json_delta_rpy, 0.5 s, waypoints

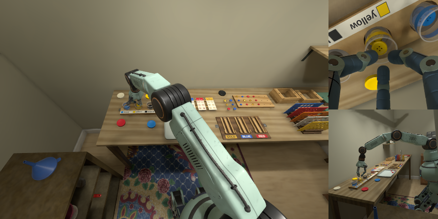R 644 323 84, 20 9 -98, 84 49 22, 16, tips 0 -17 145, 14 8 145, -13 8 145. Base. Camera 47 201 734, 61 -7 -79, -12 -99 0

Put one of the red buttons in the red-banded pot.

{"arm": {"position": {"x": -15.4, "y": -21.6, "z": 3.1}, "rotation": {"roll": -0.2, "pitch": 0.2, "yaw": 0.0}, "grip": 0.27, "thumb": {"thumb_x": 0.0, "thumb_y": -10.1, "thumb_z": 1.5}, "index": {"index_x": 9.4, "index_y": 5.6, "index_z": 1.7}, "middle": {"middle_x": -10.0, "middle_y": 5.7, "middle_z": 1.7}}}
